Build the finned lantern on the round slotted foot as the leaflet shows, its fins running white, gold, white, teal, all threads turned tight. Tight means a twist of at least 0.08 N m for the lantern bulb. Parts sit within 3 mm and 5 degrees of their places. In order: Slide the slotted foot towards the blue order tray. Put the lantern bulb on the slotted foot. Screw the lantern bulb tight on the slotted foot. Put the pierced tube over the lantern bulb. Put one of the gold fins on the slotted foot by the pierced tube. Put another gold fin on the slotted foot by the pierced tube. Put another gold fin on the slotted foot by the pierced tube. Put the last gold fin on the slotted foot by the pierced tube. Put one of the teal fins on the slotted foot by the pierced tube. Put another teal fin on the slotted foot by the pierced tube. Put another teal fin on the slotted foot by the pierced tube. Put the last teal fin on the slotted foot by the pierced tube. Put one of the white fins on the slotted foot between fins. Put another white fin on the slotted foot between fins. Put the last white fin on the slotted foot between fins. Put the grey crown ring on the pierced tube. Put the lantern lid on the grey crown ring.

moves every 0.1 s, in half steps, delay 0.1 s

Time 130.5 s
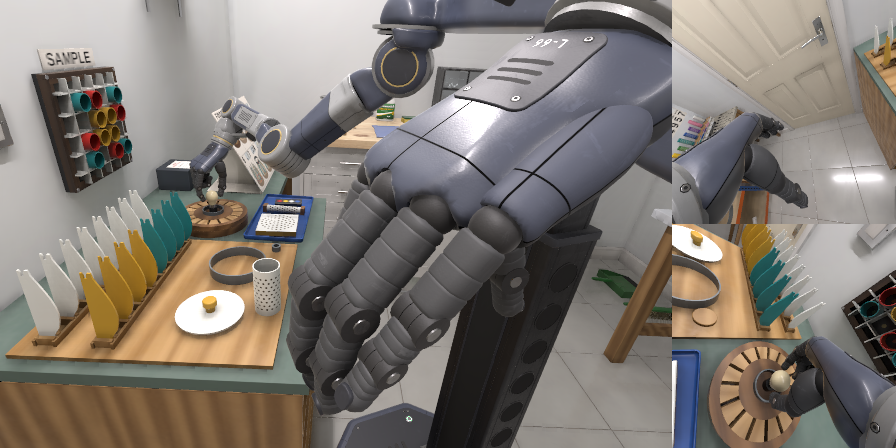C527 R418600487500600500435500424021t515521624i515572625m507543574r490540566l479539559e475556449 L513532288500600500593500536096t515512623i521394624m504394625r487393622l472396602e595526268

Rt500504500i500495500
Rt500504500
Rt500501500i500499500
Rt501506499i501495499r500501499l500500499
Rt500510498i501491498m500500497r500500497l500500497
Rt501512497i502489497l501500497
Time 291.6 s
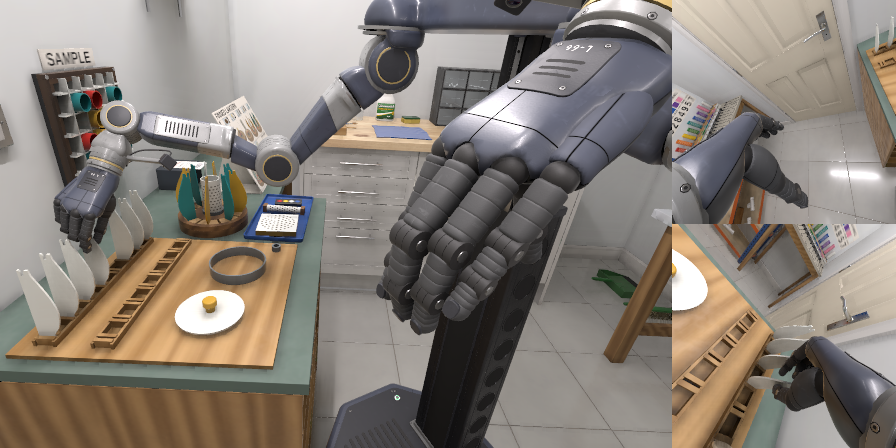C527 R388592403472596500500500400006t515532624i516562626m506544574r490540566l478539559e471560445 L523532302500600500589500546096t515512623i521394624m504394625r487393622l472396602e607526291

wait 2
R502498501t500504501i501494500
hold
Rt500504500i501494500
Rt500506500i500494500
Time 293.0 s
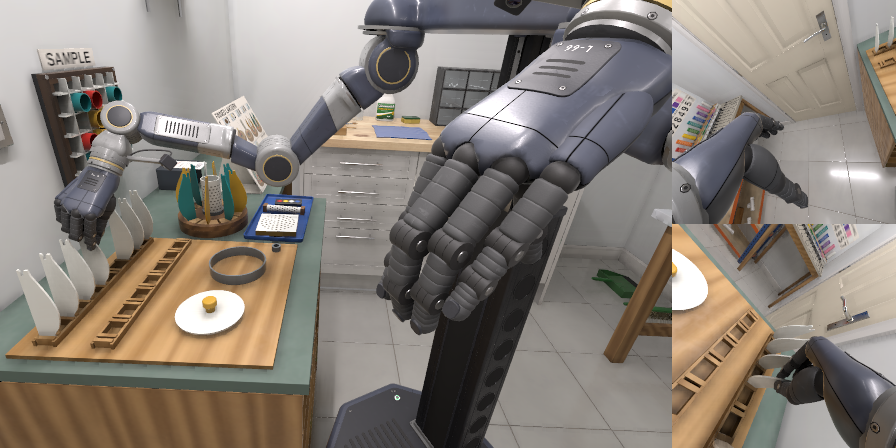C527 R388592403472596500500500400000t515539624i517552626m506544571r490540563l479539556e471560445 L523532302500600500589500546096t515512623i521394624m504394625r487393622l472396602e607526291

R508484503500502500500m500500497
R516458502499506502500m500500497r500500497l500500498
R536446502498514503500
R565454503499528504500m500500497r500501497l500500498
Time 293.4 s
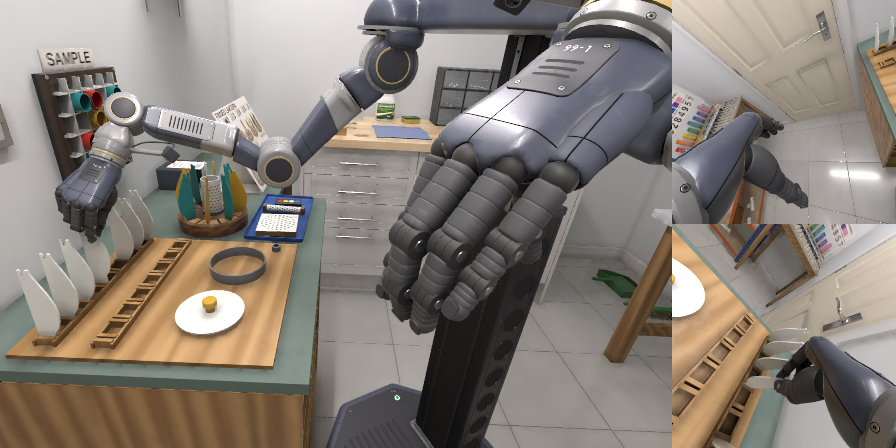C527 R390586403471596501496500400000t515539625i517552626m506544568r490540560l479540554e471561446 L523532302500600500589500546096t515512623i521394624m504394625r487393622l472396602e607526291

R578466516499536504500
R574478535499536504500m500500497r500501498l500501498
R560488557499536504500
R549496574499538504500
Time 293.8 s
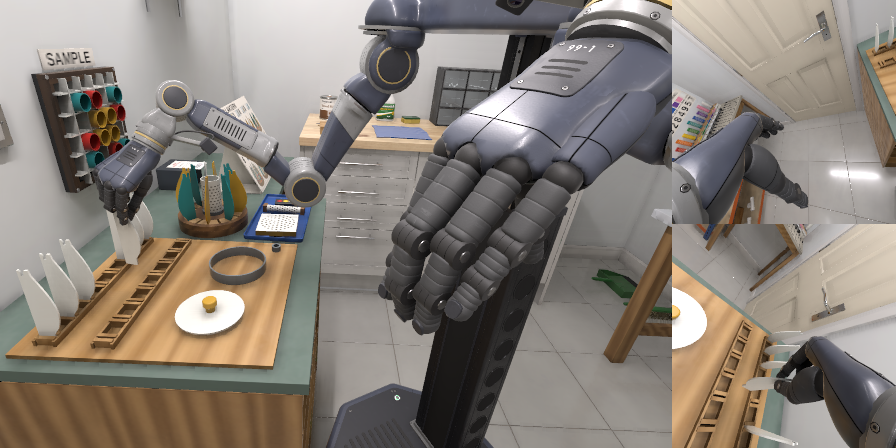C527 R406579408468595508471498404000t515539625i517552626m506544564r490541557l478541552e485572447 L524532302500600500589500546096t515512623i521394624m504394625r487393622l472396602e607526291

R545500583501538506500m500501498r500501499l500501499
R545500583501538506500
R545500583501538506500
R545500583502536504500
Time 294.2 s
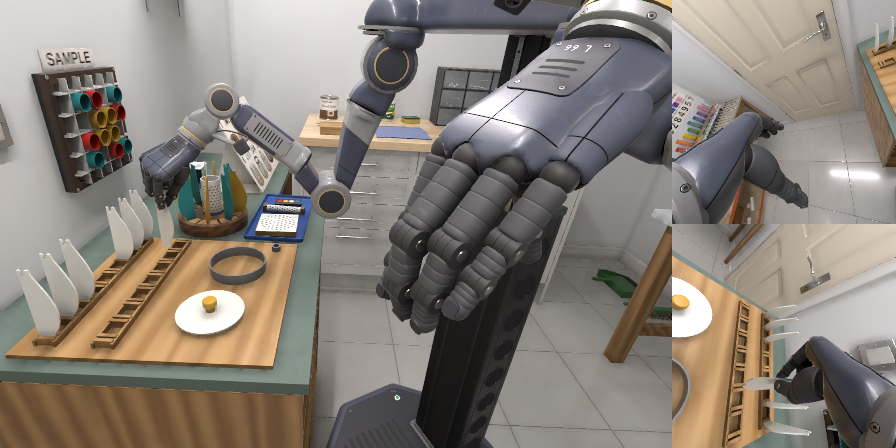C527 R416579426467593517445495417000t515539625i517552626m506545562r490542556l478542551e500579450 L523532302500600500589500546096t515512623i521394624m504394625r487393622l472396602e607526291

R545500583504536505500
R544500585504538505500
R545500583504538505500
R543500582504536505500
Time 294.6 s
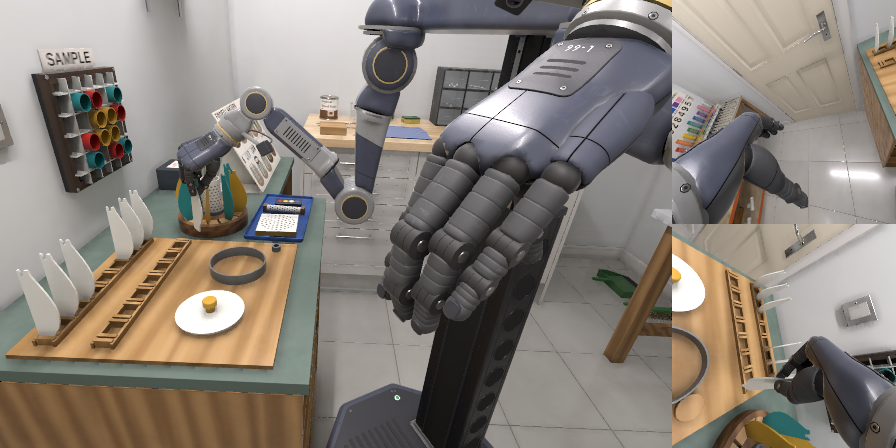C527 R427578447470591529421493439000t515539625i517552626m506545562r490542556l478542551e518584450 L523532302500600500589500546096t515512623i521394624m504394625r487393622l472396602e607526291

R530504580502534504500
R509510574503530502500
R494514565503522502500
R486516549502510501500
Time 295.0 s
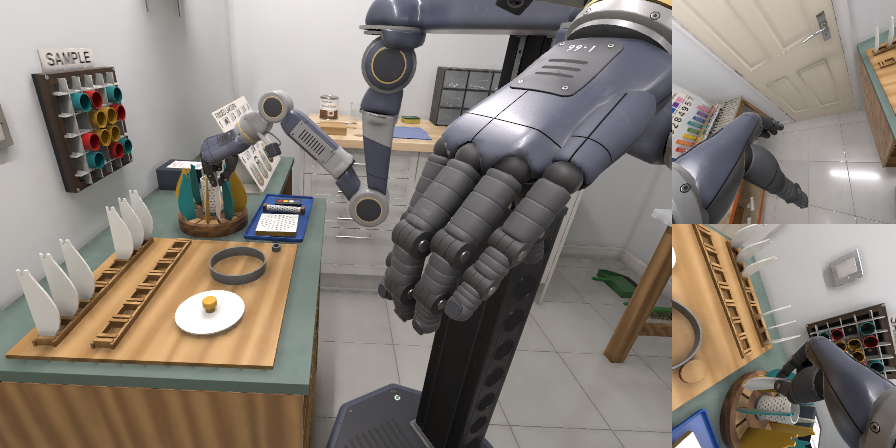C527 R431580463475590536410492457000t515539625i517552626m506545562r490542556l478542551e524584450 L524532302500600500589500546096t515512623i521394624m504394625r487393622l472396602e607526291

R487512530
R495504514t502510497i501491497r499501499
R499500504
hold
